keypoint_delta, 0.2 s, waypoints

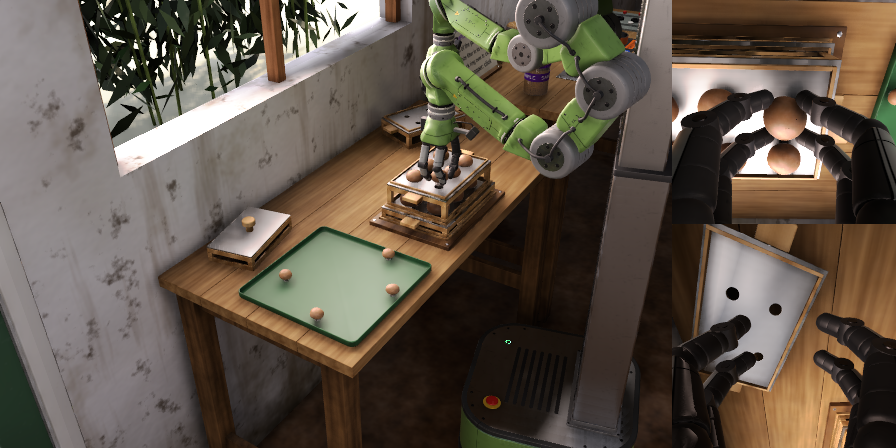R 268 830 1993, 0 100 0, 80 0 -59, 54, tips 18 -35 147, 18 35 147, -18 35 147, -18 -35 147. L 198 819 1483, 0 100 0, -59 0 -80, 17, tips 19 17 146, 18 -17 146, -18 -16 146, -18 18 146. Base. Camera 960, -3 54 84, 100 5 0

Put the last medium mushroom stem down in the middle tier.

R500500500504500497497500503t500500500i500500500m500500500r500499500 L500506500509501512490501488t500497499i500505499m500505498r500495498 B500500500
